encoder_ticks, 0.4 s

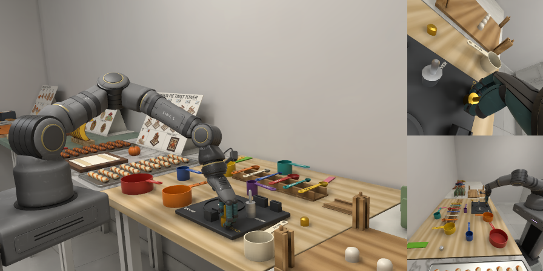R joints -8 68 -68 103 54 46 44, 342 -343 33, 12 19 -98, -48 -85 -22, 19, tips 12 23 104, 18 55 105, 3 54 106. Torso joints 594. Base. Camera -470 -929 444, 77 61 -19, 61 -79 -6
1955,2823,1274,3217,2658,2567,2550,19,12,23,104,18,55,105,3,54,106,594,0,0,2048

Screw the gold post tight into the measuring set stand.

2042,2958,1207,2998,2645,2945,3187,5,14,36,101,17,46,103,4,46,103,593,0,0,2048
